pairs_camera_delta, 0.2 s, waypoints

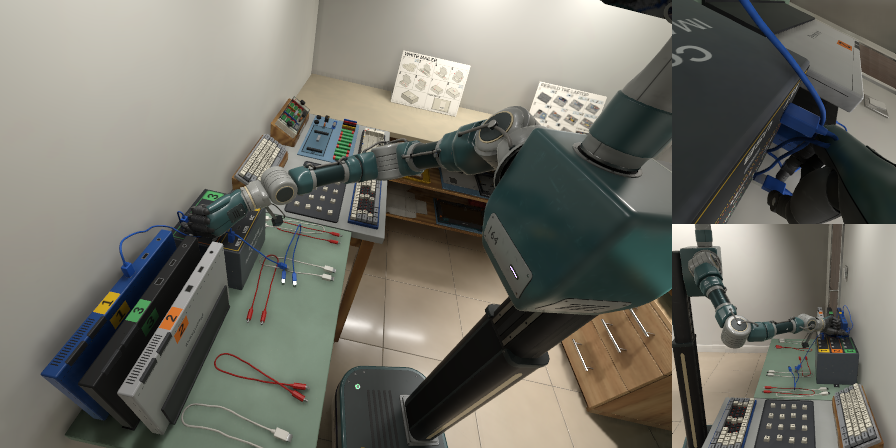R -338 -7 711, -98 -1 19, -14 72 -68, 4, tips 16 33 124, 16 58 125, 7 45 63, -10 43 56, -22 41 51. Base. Camera 716, 16 -72 -68

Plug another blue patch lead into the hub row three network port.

position x=+0 y=+4 z=+4 rotation rx=+0.5 ry=+0.1 rz=+0.0 grip=-4 thumb thumb_x=+2 thumb_y=+14 thumb_z=-4 index index_x=+3 index_y=-13 index_z=-4 middle middle_x=+0 middle_y=+0 middle_z=+0 ring ring_x=+0 ring_y=+0 ring_z=+0 little little_x=+0 little_y=+0 little_z=+0 | base forward=+0 left=+0 turn_left=+0.0
